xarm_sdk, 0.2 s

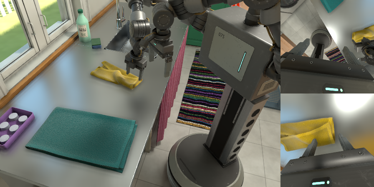R 439 -322 68, 6 -11 -99, -51 85 -13, 70. L 453 -59 299, 0 0 -100, 0 -100 0, 110. Camera 862 563 821, -34 -66 -67, -89 46 1
right.set_servo_cartesian([438.9, -322.3, 68.5, -172.7, -0.1, -149.2])
right.set_gripper_position(540)
left.set_servo_cartesian([453.0, -59.3, 299.1, -180.0, 0.0, 0.0])
left.set_gripper_position(850)

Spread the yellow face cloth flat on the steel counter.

right.set_servo_cartesian([444.0, -330.9, 81.3, -174.1, -0.1, -149.2])
left.set_servo_cartesian([453.5, -59.2, 298.9, -180.0, 0.0, 0.1])
